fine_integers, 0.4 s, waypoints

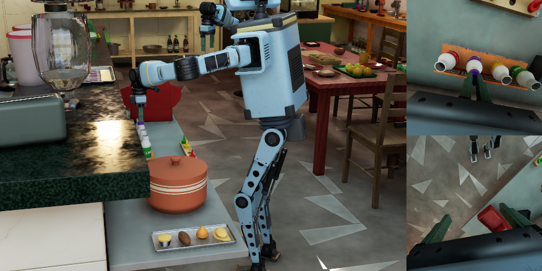R 388 -190 419, 0 1 -100, 0 100 1, 110. L 461 446 180, 0 0 -100, -58 82 0, 10. Base. Camera -724 2491 917, 37 -87 -33, -92 -39 0
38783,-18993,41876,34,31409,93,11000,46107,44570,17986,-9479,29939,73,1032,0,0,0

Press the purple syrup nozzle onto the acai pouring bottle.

38819,-18946,42012,0,31414,3,11000,46055,44533,15769,-9332,29998,101,0,9,-29,-6
